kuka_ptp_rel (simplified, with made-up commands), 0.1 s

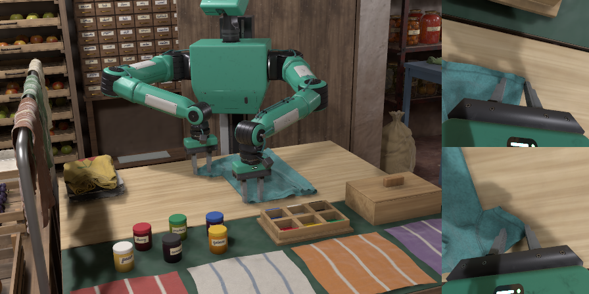R joints 92 20 -104 95 -89 77 -135, 568 -25 794, 0 0 -100, 50 -86 0, 40. L joints 85 18 -93 49 89 -84 61, 783 185 794, 0 1 -100, 50 -87 -1, 40. Torso joints 519. Base. Camera 2245 398 1462, -93 -19 -32, -19 98 -4

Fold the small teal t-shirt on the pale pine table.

R: PTP_REL {A1 0.03, A2 -0.23, A3 0.03, A4 0.03, A5 -0.03, A6 0.05, A7 0.26}
R: GRIP(29.7)
L: PTP_REL {A1 0.00, A2 0.49, A3 0.09, A4 0.69, A5 -0.01, A6 0.09, A7 0.20}
L: GRIP(29.9)
